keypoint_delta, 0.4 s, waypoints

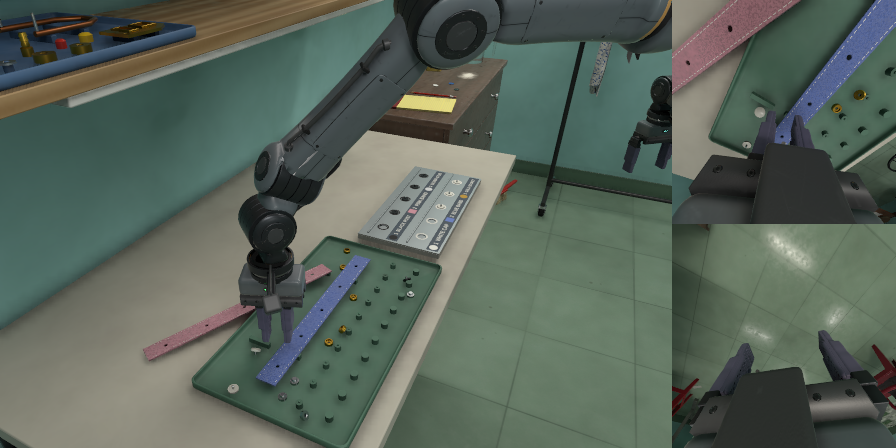R 840 581 1253, 0 100 0, 97 0 23, 94. L -100 577 609, 0 100 0, 100 0 -7, 24. Base. Camera 627, 0 52 85, 100 1 0

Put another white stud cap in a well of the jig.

R500500500 L447506432498499492501499508
